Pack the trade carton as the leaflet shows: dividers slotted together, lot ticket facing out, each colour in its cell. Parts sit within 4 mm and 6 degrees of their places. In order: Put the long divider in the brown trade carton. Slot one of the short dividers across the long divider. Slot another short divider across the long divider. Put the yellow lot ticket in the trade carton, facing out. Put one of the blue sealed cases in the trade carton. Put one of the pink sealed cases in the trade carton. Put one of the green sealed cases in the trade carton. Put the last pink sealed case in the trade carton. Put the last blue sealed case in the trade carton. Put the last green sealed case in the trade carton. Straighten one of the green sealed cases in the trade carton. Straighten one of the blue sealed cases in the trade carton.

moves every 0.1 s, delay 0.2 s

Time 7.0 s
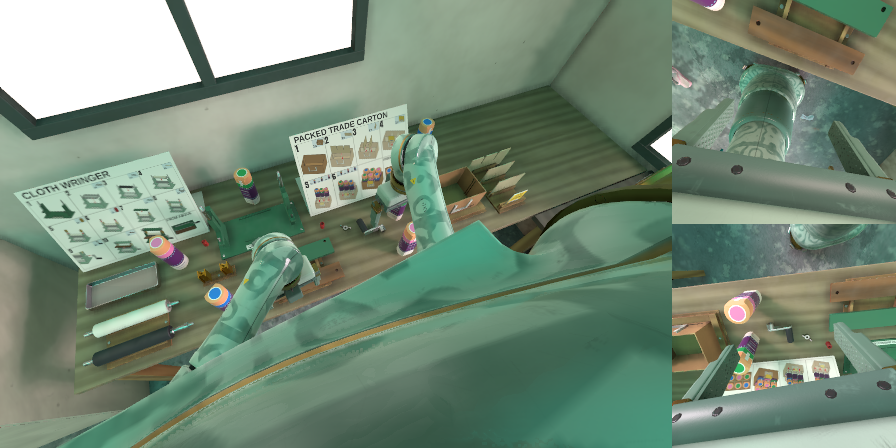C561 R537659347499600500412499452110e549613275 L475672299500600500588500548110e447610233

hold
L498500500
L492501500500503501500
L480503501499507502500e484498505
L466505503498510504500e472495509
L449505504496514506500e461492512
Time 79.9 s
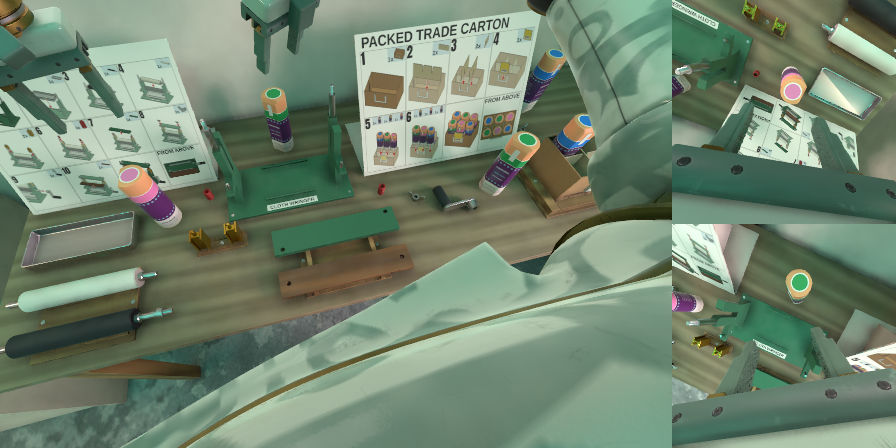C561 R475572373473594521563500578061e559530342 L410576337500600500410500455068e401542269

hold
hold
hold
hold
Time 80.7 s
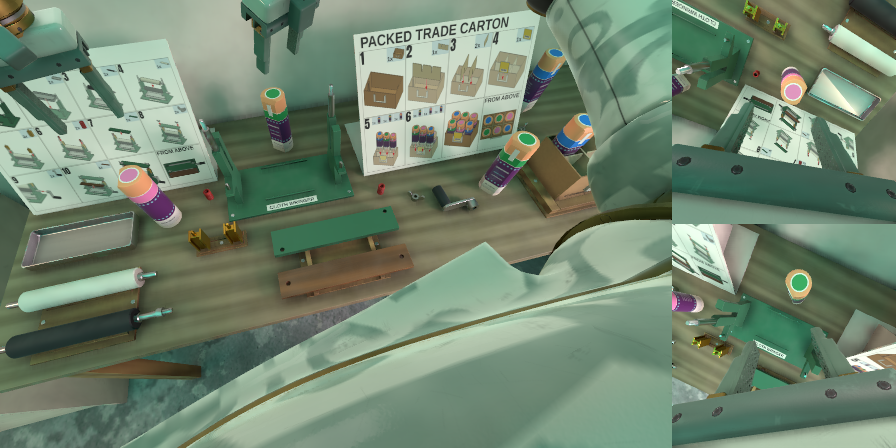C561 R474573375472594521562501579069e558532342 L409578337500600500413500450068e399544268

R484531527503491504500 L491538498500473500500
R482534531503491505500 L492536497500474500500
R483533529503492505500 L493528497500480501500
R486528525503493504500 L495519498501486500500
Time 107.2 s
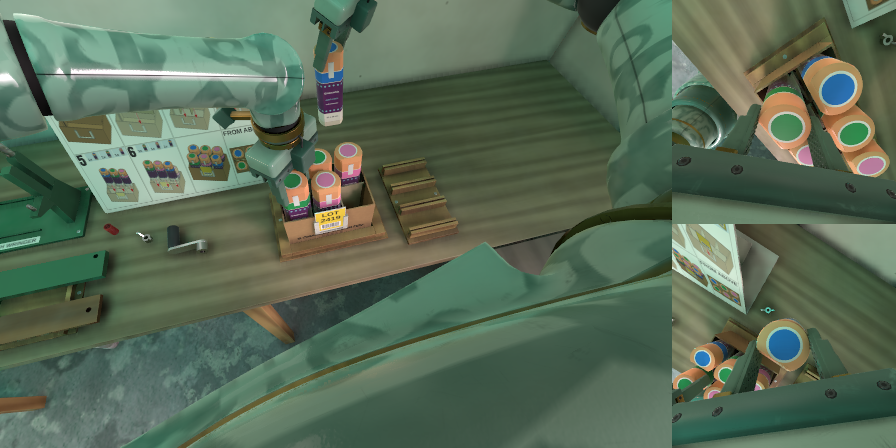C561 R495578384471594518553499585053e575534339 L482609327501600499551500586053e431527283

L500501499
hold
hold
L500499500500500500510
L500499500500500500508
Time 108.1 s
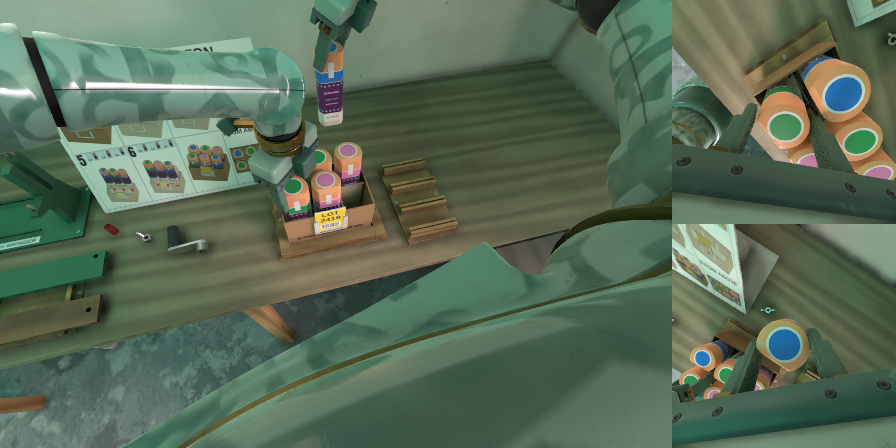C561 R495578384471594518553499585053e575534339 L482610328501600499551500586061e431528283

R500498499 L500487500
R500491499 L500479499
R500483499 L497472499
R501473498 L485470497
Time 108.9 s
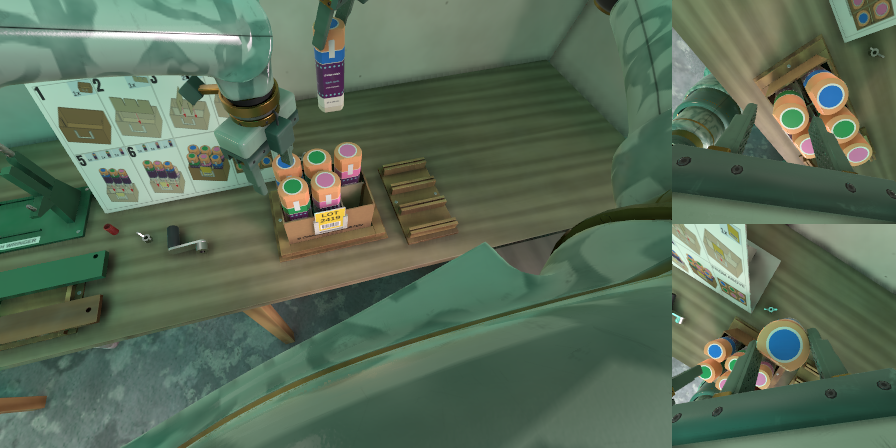C561 R497565379471594518553500585053e577528338 L470594326501600500551500586061e421518278

R516496442 L465496495
R515499442 L474497497
R514499444498499500500e522497489 L482498498
R512499451 L491499499
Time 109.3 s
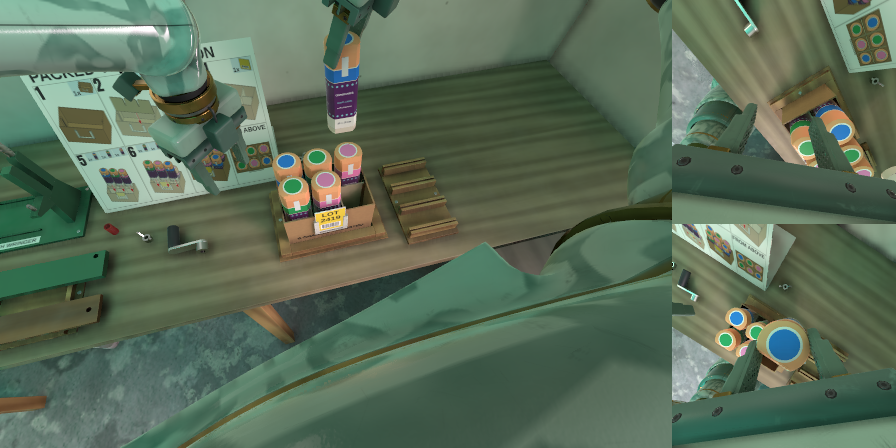C561 R503562356471594518552500585053e588527334 L455593325500600500551500586061e409516272

R510500460
R508500471
R506500480
R502499489
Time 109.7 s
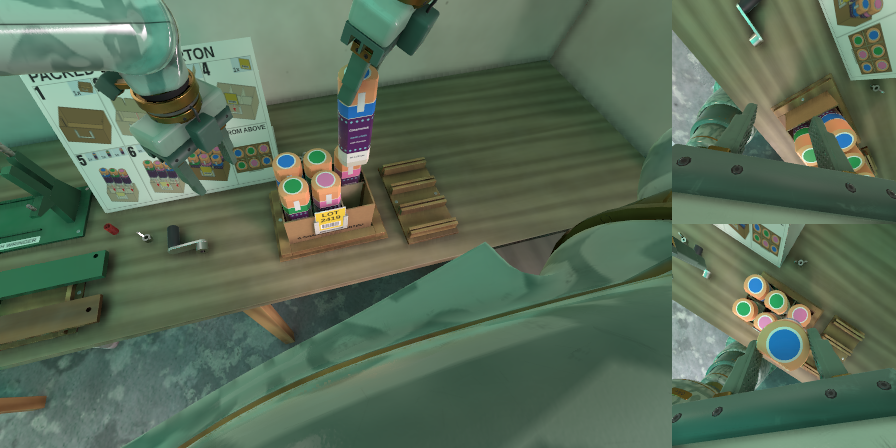C561 R507562339471594517551501586053e594526330 L453592324500600500551500586061e408516271

R500499496
hold
hold
R500505499499499499500
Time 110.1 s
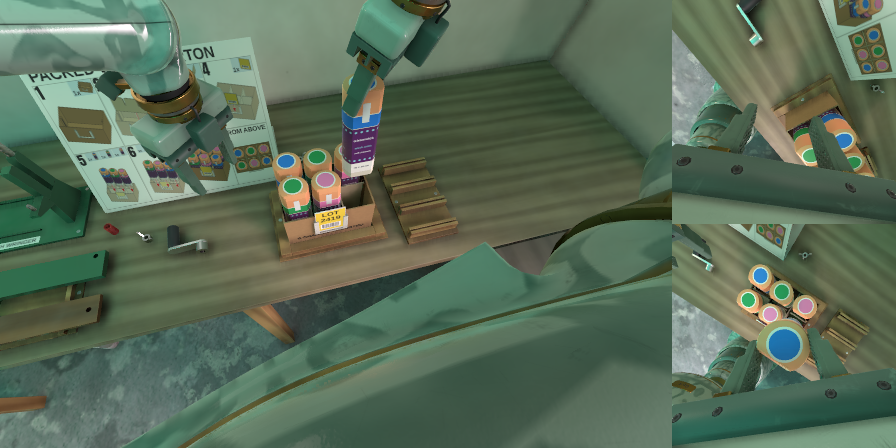C561 R507562336471594516551501586053e594526330 L453592324500600500551500586061e408516271

R499511499499498499500
R499515499
R500518499
R501525499
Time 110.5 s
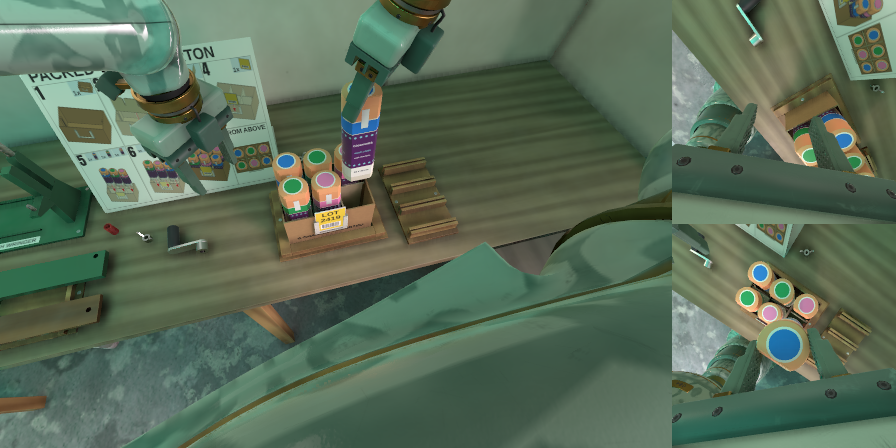C561 R507566336472595515550501587053e594528330 L453592324500600500551500586061e408516271

R501530498
R500527499
R500519499
R500509499
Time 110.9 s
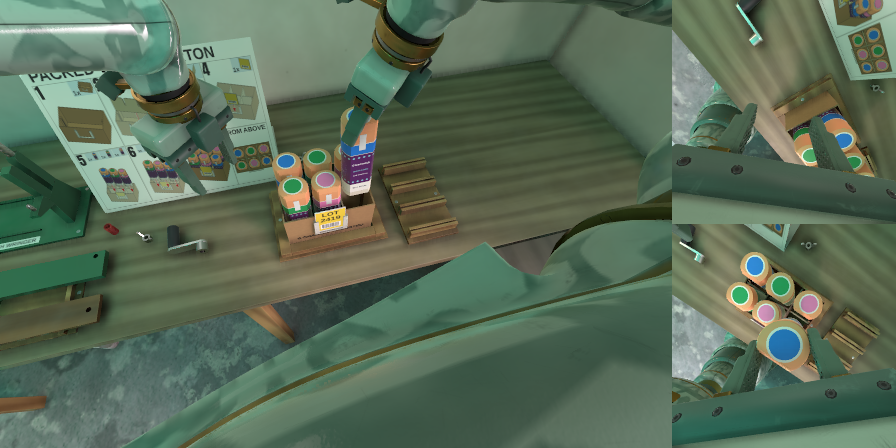C561 R507578336472595515550501587053e595533330 L453592324500600500551500586061e408516271

hold
hold
hold
R501502500
R502505500
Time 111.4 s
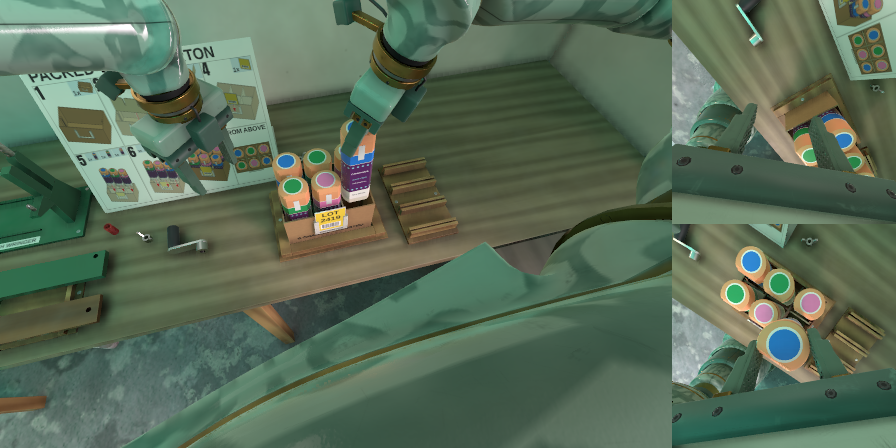C561 R507581336472595515550501587053e595534330 L453592324500600500551500586061e408516271

R502509500
R501513499
R500517499
R500521500
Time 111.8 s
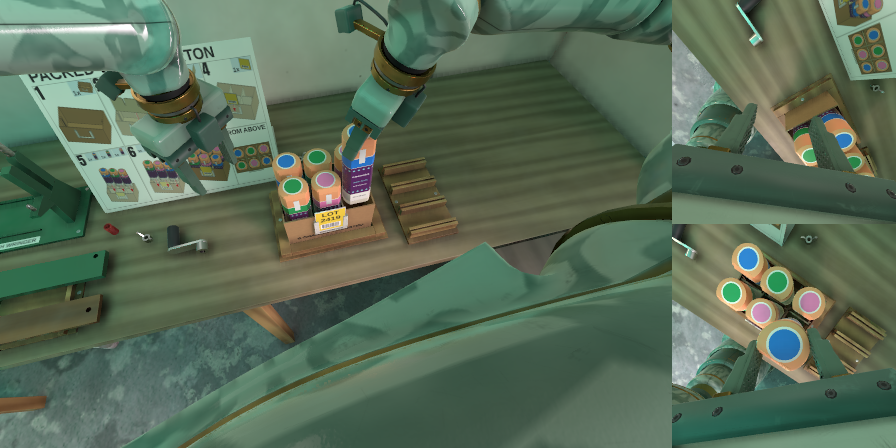C561 R508585336472595515550501587053e596536330 L453592324500600500551500586061e408516272

R500528500
R500533499
R500532499
R501528500
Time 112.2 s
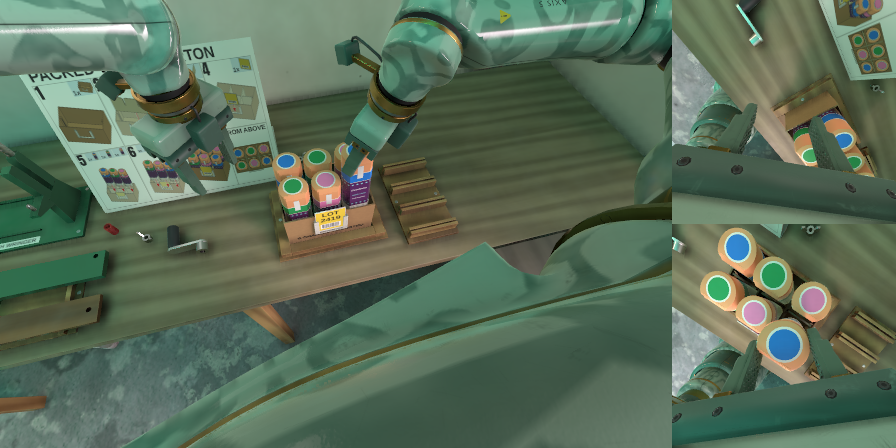C561 R507597337472595515550501587053e595541330 L453592324500600500551500586061e408516271

R501521500
R500513499
R500506499
hold
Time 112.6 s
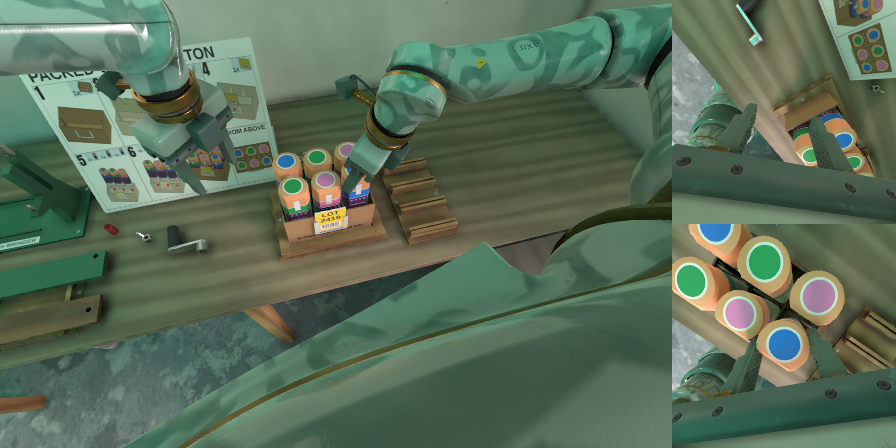C561 R507607337472595515550501587053e595545330 L453592324500600500551500586061e408516271

hold
hold
R500499500500501501510
R500498500500501501508
R500499499500500500500
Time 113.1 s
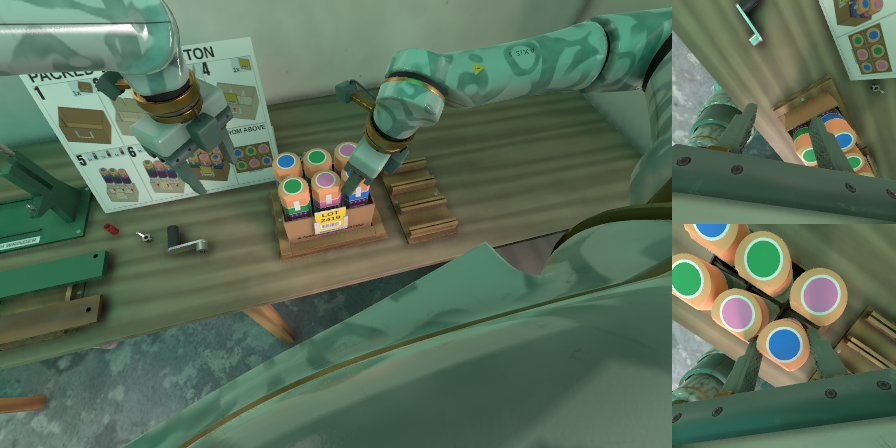C561 R507607337472595515550501586061e595545329 L453592324500600500551500586061e408516271

hold
R500496500
R500490500e500492501
R500481500
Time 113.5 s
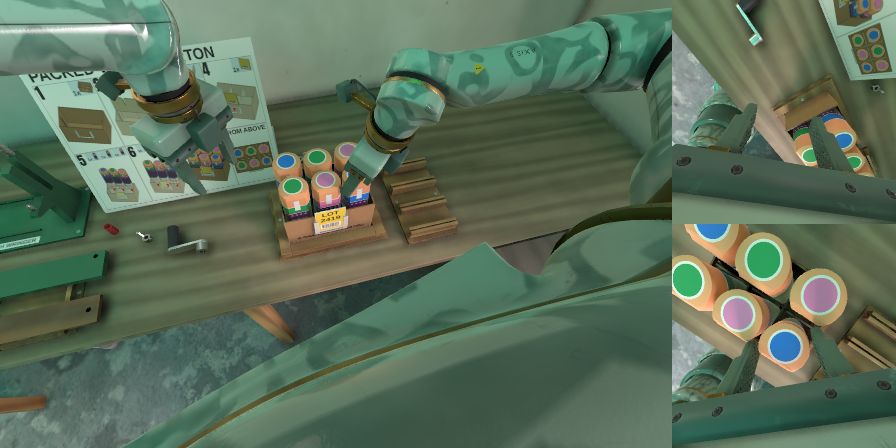C561 R507606337472595515550501586061e595545329 L453592324500600500551500586061e408516271

R499471500500500499500
R490472506498500495500
R475483515494500488500
R466494519492500485500
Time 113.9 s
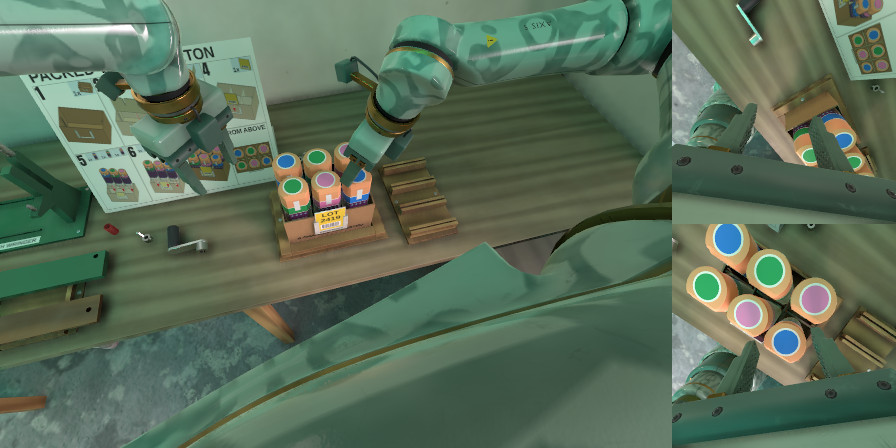C561 R506596338474596514550501586061e592540332 L453592325500600500551500586061e408516272

R466501518492501485500
R473503513494501487500
R481503509496500491500
R489502506498500495500
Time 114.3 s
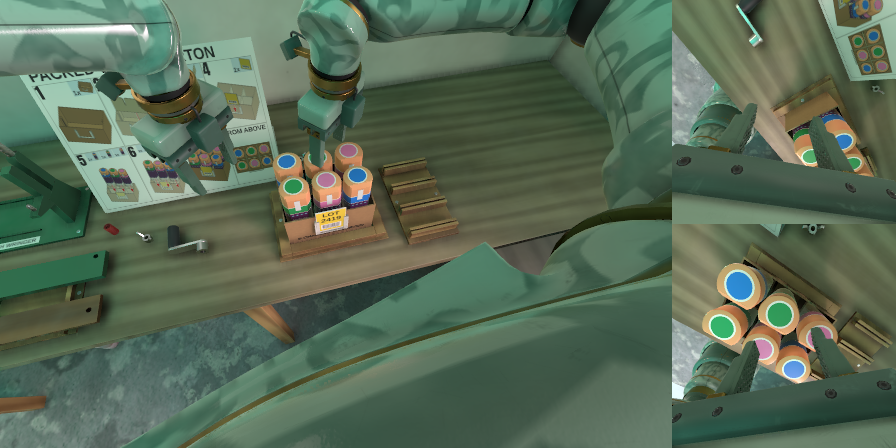C561 R492596345495600502551500586061e568536341 L453593324500600500551500586061e408516271

R495501503499500498500
hold
hold
R501499499
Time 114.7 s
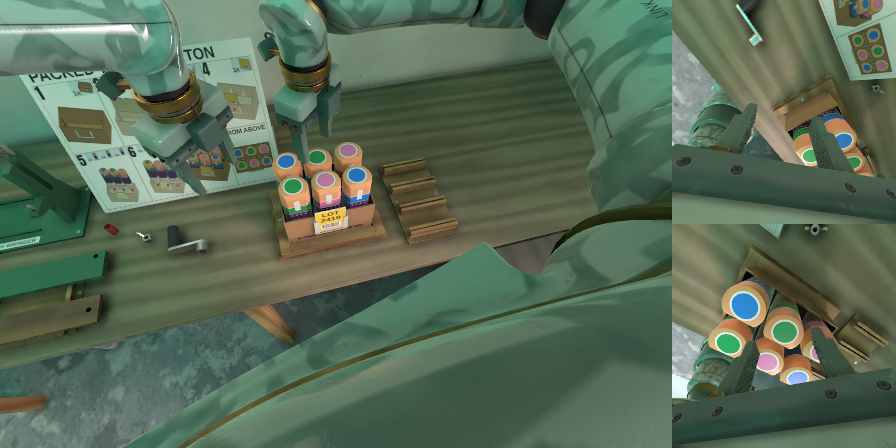C561 R489596347500600500551500586061e562536342 L453593324500600500551500586061e408516271

R501503499
R501510498
R501517498500499500500
R501521499
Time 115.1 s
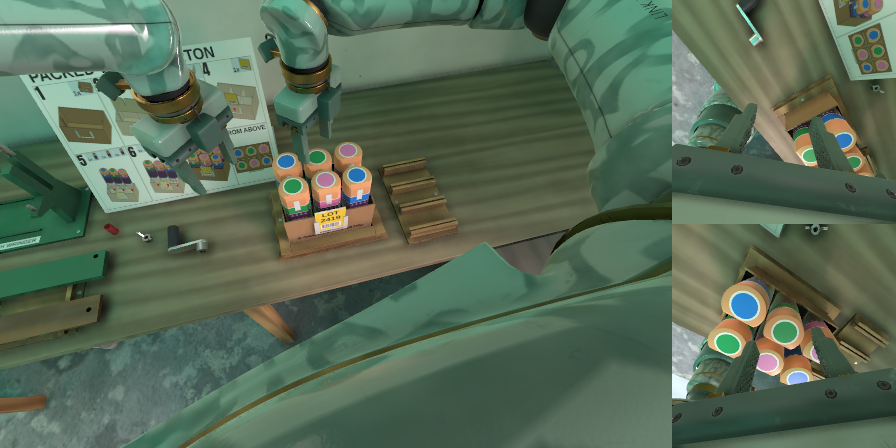C561 R489598346500600500551500586061e562537342 L453593324500600500551500586061e408516272

R500521499
R500517499
R500511499
hold
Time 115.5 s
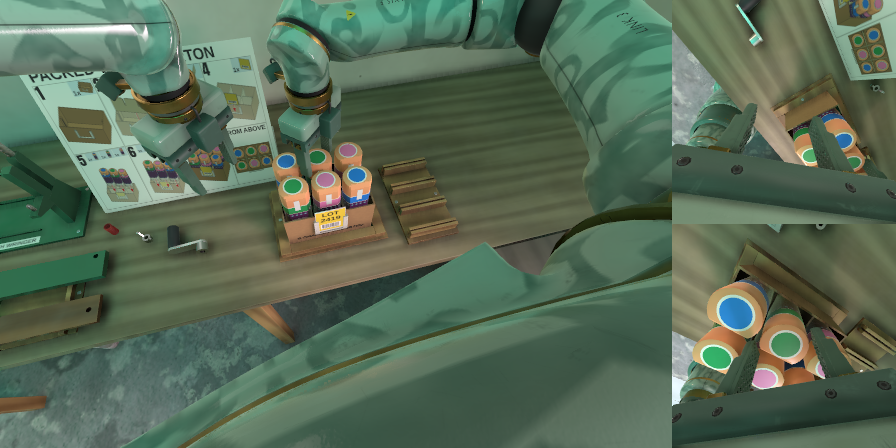C561 R489607346500600500550500586061e561542341 L453593324500600500551500586061e408516271

hold
hold
R500500499500500500488
hold
hold
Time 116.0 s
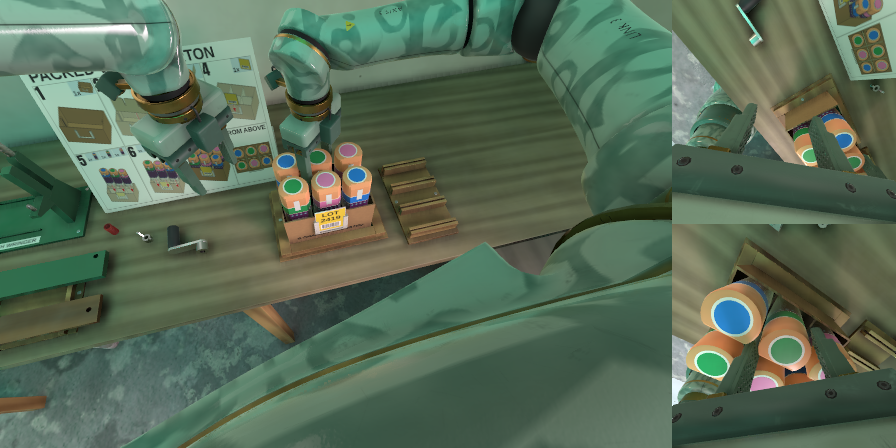C561 R489608346500600500550500586061e561542341 L453593324500600500551500586061e408516272

hold
R501498500
R501496500
R500496500
R500497501
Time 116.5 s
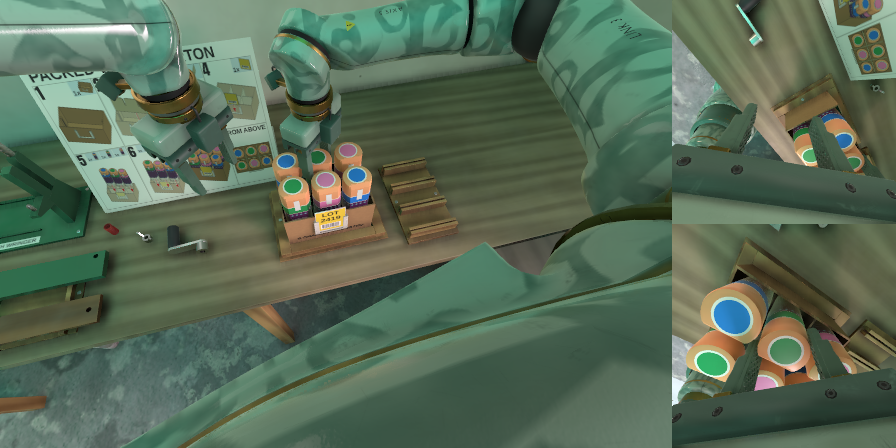C561 R490608346500600500550500586053e562542341 L453593324500600500551500586061e408516271

R500498502
R500499503
R500500502
R500501501
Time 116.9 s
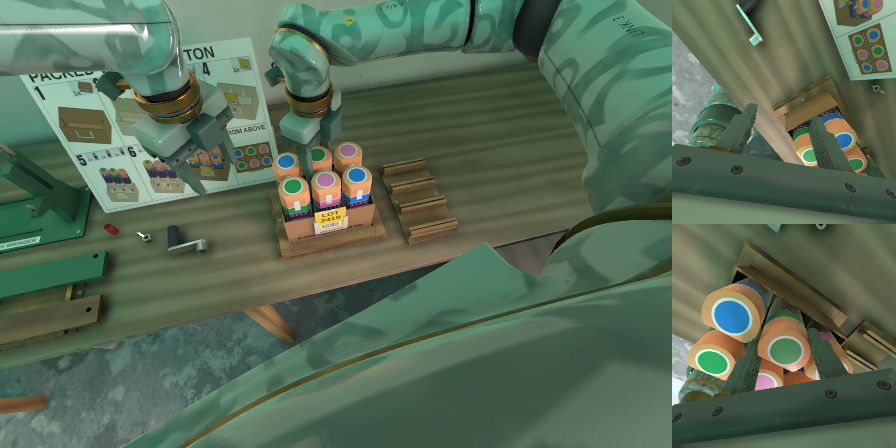C561 R489607347500600500550500586053e561542341 L453593324500600500551500586061e408516272

R500502500
R500502499
hold
hold
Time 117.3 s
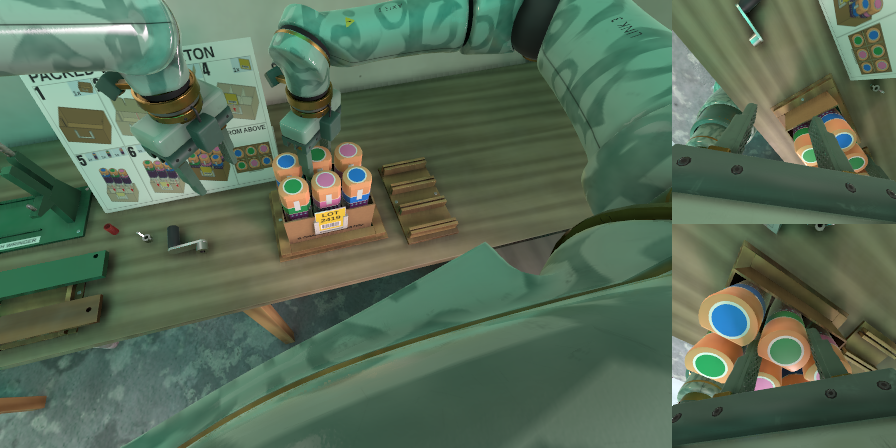C561 R489608347500600500550500586053e561542341 L453593324500600500551500586061e408516272

hold
R501500500500500500510
R501499500500500500508
hold
hold
